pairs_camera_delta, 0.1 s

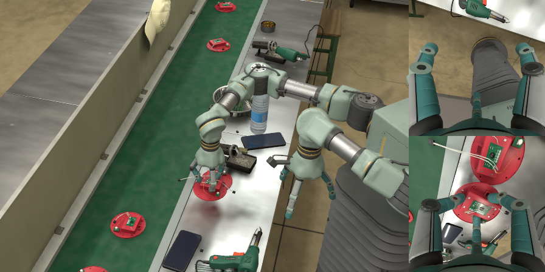R 17 150 1931, -1 79 61, 95 21 -25, 49, tips 0 -32 146, 28 15 146, -29 16 146. L 258 157 1557, -2 78 63, -50 -55 67, 142, tips 0 82 147, 71 -41 147, -71 -41 147. Camera 1402, 2 -78 -63

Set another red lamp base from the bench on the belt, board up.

R: position x=+0 y=-4 z=-3 rotation rx=+0.1 ry=+0.1 rz=-0.1 grip=-15 thumb thumb_x=+0 thumb_y=+11 thumb_z=-4 index index_x=-14 index_y=-7 index_z=-4 middle middle_x=+15 middle_y=-9 middle_z=-6 | L: position x=+0 y=+0 z=+0 rotation rx=+0.0 ry=-0.1 rz=+0.1
